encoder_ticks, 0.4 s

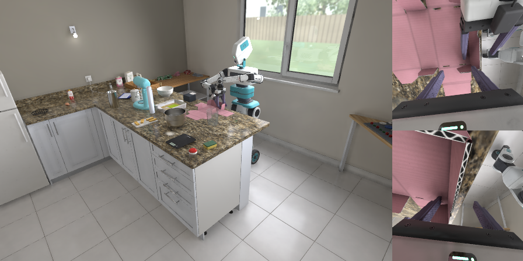R joints 64 32 -72 104 -93 61 -29, 427 45 18, -1 65 -76, -100 -5 -3, 101. L joints 108 19 -107 78 111 -83 -32, 513 89 85, -3 -1 -100, -100 -5 3, 86. Torso joints 374. Base. Camera 2257 1719 975, -58 -68 -45, -75 66 -5
2782,2416,1224,3236,993,2741,1713,101,3272,2268,829,2936,3305,1098,1678,86,374,0,0,2048

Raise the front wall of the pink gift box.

2781,2406,1220,3218,1009,2755,1709,100,3260,2262,824,2916,3284,1113,1666,86,373,0,0,2048
